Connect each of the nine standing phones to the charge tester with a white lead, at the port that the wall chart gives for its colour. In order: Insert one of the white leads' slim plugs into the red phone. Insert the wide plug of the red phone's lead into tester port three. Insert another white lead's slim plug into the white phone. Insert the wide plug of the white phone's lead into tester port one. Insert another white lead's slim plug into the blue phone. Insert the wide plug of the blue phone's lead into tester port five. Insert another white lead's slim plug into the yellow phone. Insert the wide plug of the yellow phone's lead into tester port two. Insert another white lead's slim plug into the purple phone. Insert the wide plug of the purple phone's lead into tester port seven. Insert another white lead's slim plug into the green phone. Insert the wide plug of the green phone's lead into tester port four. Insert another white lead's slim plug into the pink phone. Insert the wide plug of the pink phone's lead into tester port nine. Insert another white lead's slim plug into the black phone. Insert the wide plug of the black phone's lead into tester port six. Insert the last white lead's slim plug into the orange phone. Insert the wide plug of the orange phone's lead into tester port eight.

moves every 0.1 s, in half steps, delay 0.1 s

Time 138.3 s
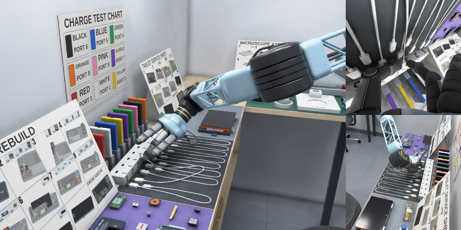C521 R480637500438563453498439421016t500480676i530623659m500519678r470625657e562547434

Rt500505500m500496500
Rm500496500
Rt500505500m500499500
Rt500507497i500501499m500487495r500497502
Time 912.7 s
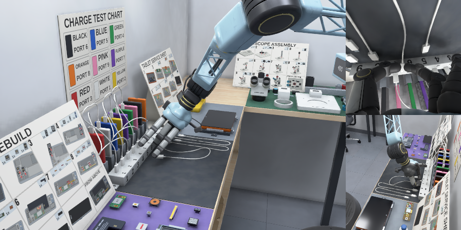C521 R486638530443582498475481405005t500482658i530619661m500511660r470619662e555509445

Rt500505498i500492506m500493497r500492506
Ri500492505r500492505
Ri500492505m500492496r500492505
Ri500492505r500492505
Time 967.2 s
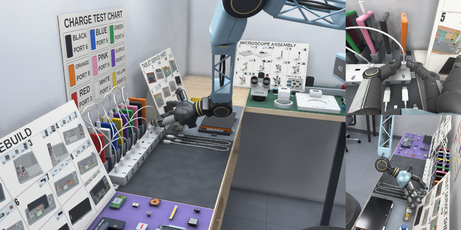C521 R485628559413539531534500594009t500484675i530627655m500516678r470626656e545502477

R498502501
R500502500
R500502500
R500502500
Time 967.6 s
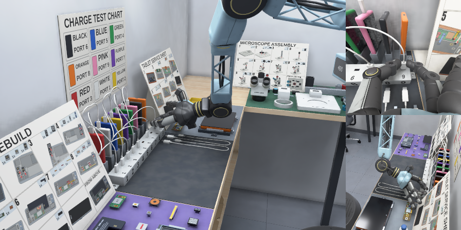C521 R485628559413539531534500594009t500484675i530627655m500516678r470626656e545503477

hold
R500504500
R500506500
R500506500
hold
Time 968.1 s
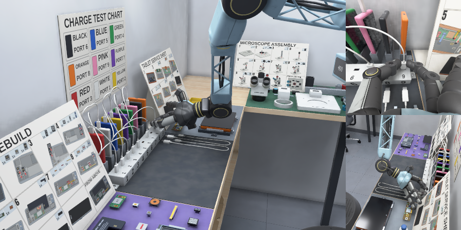C521 R485629559413539531534500594009t500484675i530627655m500516678r470626656e545503477

hold
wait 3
R500508500
R500512500
R500514500501500497500
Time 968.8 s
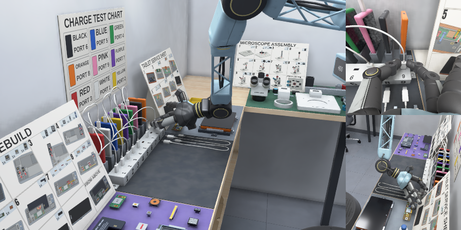C521 R485629559413539531534500594009t500484675i530627655m500516678r470626656e545503478

R500514500
R502514499e500512491
R500514500e499514498
Re499508498
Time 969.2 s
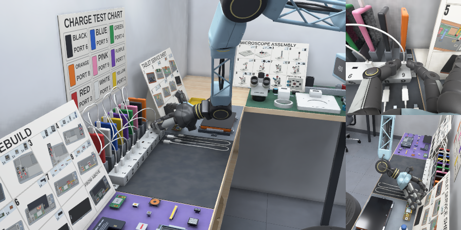C521 R485630559414539532534499594009t500484675i530627655m500516678r470626656e545505477

R500508500
hold
hold
R500504500
R500500500
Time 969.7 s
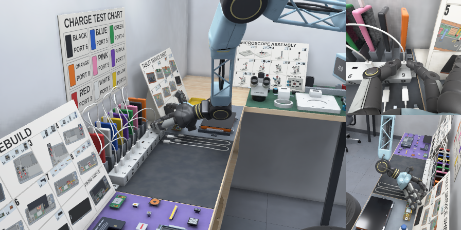C521 R485630559414539532534499594009t500484675i530627655m500516678r470626656e545505476

R500500500
R500500500
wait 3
Rt500496500m500507500
Rt500494500
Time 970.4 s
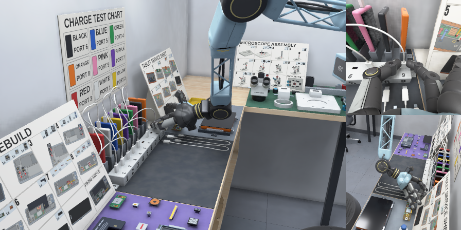C521 R485630559414540532534499594009t500483675i530627655m500516678r470626656e545505477

Rt500493500m500506499
Rm500506499
Rt500499500m500501500
Rt500502500m500499501
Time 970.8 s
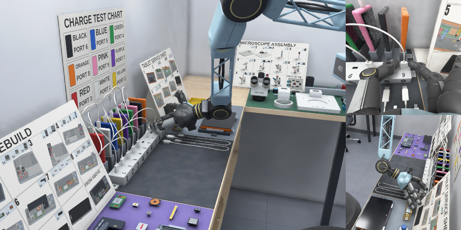C521 R485630559414540532534499594023t500477675i530627655m500523677r470626656e545505477

Rm500497501
hold
hold
hold
R510498497
